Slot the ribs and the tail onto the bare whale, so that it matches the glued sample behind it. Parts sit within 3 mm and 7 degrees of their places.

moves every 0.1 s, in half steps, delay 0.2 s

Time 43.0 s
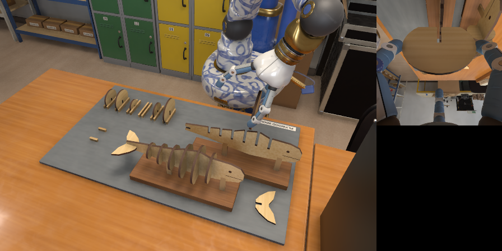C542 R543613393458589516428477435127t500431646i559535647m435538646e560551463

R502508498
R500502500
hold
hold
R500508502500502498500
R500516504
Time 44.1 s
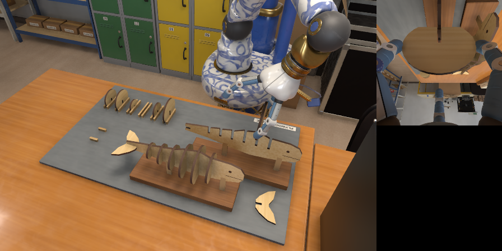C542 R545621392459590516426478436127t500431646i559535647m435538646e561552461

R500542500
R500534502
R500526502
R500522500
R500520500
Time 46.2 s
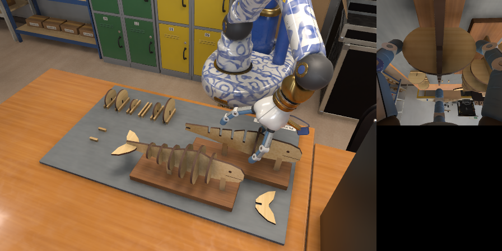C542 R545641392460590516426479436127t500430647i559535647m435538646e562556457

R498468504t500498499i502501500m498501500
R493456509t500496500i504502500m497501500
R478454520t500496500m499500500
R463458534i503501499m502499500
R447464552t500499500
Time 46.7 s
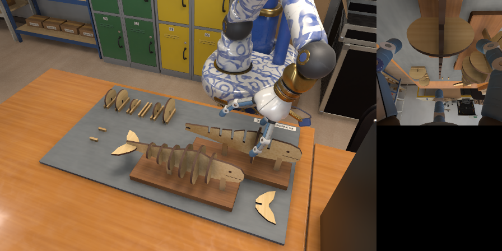C542 R543633394460590516426478436135t500426646i563538647m432539646e561552461

R434474565
R425486572i501500500
R423494572502498500500
R423502574
R423510574
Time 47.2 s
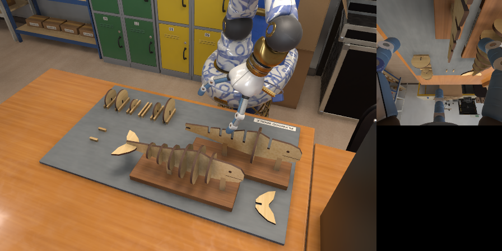C542 R526627411460590516427479435135t500425646i565538646m435538646e554541476

R423514574500500500500
R425518572
R425522572
R427528570500500500500
R429532570
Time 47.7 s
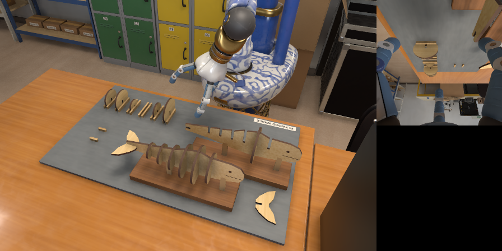C542 R506632430460590515427479435135t500425646i565538647m435538646e548536489

R432536565
R443538556500498500500
R454540545
R467538534
R478536522
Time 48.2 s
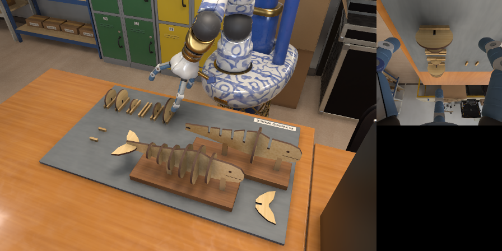C542 R490642445460591514428479434135t500425646i565538647m435538646e544535493

R489528511500500500500
R494518505
R498508500
hold
hold
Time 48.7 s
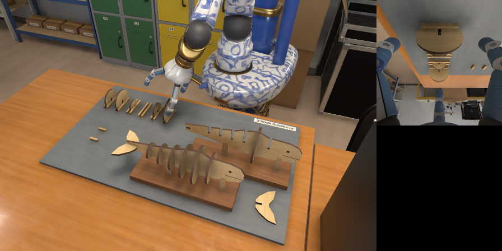C542 R486648449460591515427479434135t500425646i565538647m435538646e543536490

hold
R496506500t500505500i496497500m505497500
R492516503500500498500
R488526505t500504500i496497500m504497500
R486532505t500502500i497499500m502499500e497512470
R484534506t500498500m502499500
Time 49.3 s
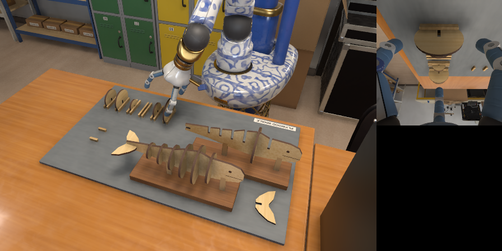C542 R485651449461591515427480435124t500430646i561535647m440535647e542537487

R486532505t500504501i491495501m509495501
R488524505t500501500i499499500m501499500
R494516503i501501500m498501500
R498508502
hold
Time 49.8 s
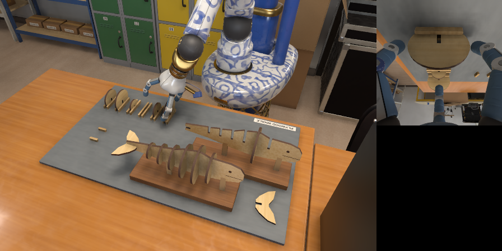C542 R482658450461591515427480435118t500432647i557533647m443533647e540540481

hold
Rt500505500i495497500
Ri491494502
Rt500505500i491494501
Rt500504500i493495501
Rt500505500i493495500
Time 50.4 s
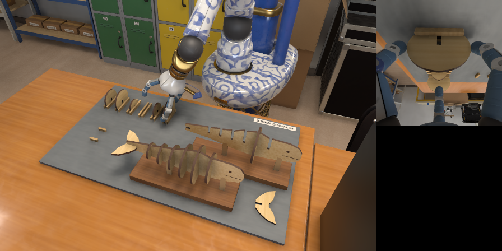C542 R482659450461591515427480435113t500435647i552531648m441534647e540540481

Rt500506501i491494501
Rt500508501
Rt500509501
hold
Ri492493500
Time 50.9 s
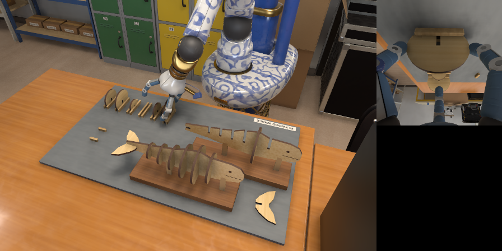C542 R482659450461591515427480434111t500437647i551531648m441534647e540540481

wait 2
R498492500
R498482500
R500466500
R506452495
R516438484
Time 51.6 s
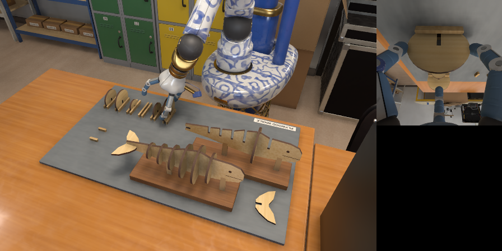C542 R482656450461591515427480434111t500438647i550532648m441534647e541538484

R529432471
R544432455502502502500
R555434444
R562440437502500502500
R566446435500500502500
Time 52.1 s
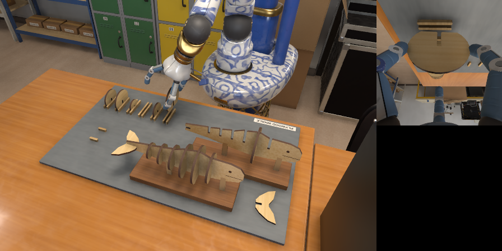C542 R489640443461591515427479435111t500438647i550532648m441534647e545535492

R567454431500500502500
R569458431500500502500
R571462430
R571466428500500502500
R571470428502500502500
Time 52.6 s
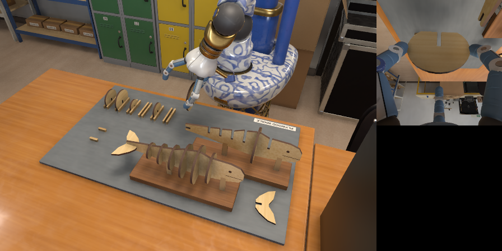C542 R507626426459590516428478434111t500438647i550532648m441534647e549537487

R571472428502500502500
R571476428500500502500
R569480431
R562488437500500502500
R553494448
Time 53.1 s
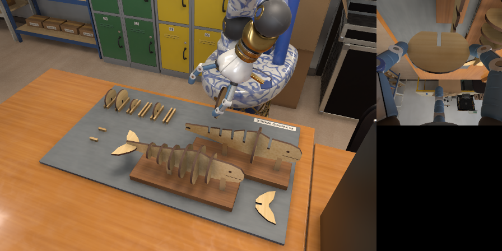C542 R526619407457589517428478434111t500438647i550532648m441534647e555543473

R542502458500500502500
R531508469
R520512480
R509512491
hold
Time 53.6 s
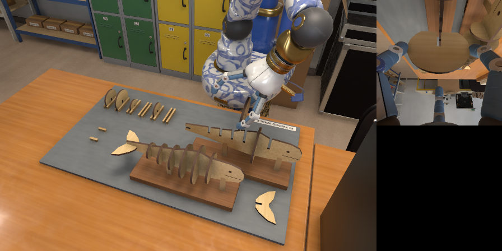C542 R538618395456588518428477434111t500438647i550532648m441534647e559550463

R500502500
hold
hold
R500508500500498496500
R500518500499498494500
R500528502501498494500
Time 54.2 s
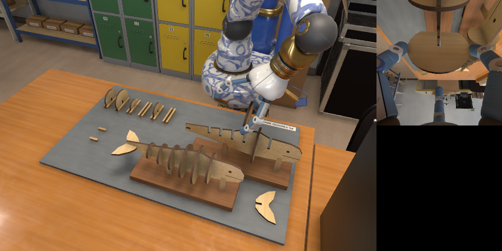C542 R538620394456588517428477434111t500438647i550532648m441534647e559551463

R500534502
R500536500
R500536500
R500530500
R500524500
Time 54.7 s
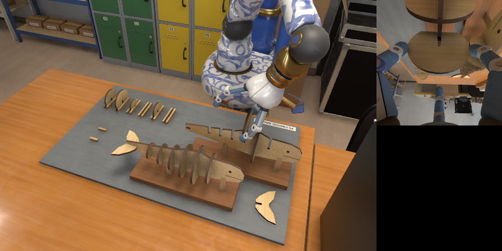C542 R539628394459589517428480433111t500438647i550532648m441534647e559552461

R500520502
R500520500
R500512500
hold
hold
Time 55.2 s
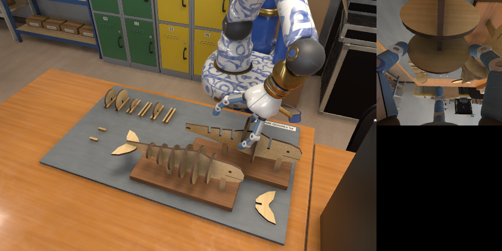C542 R539634394459589517428480433111t500438647i550532648m441534647e559553460

R500510500
R500522500
R500530500
R500528500
R500520500
